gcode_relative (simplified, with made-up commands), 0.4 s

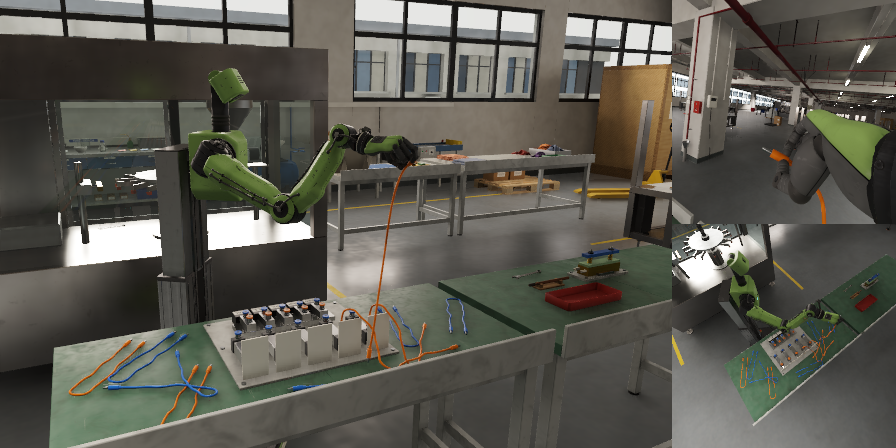R 739 -343 1425, 71 5 -71, 58 -61 54, 1, tips 19 35 105, 19 55 107, 6 46 62, -10 44 55. Base. Camera 747 -1870 1629, -14 96 -24, 99 15 1

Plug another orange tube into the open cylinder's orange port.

G91 G1 X17.9 Y36.2 Z22.3 A-11.8 B8.2 C8.0 S0.4
M100 (thumb) 1.2 7.0 -4.3
M100 (index) 1.6 -6.1 -5.9
M100 (ring) 0.0 -1.0 -0.1
